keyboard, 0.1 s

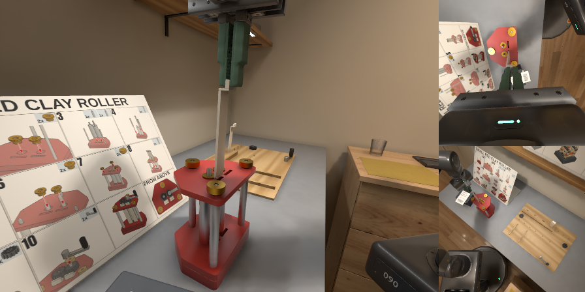R 15 -15 281, -1 100 0, 88 1 -48, 5. Base. Camera 291, 1 28 96, 100 -4 0

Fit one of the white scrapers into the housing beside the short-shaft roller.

> d1 f1 x5
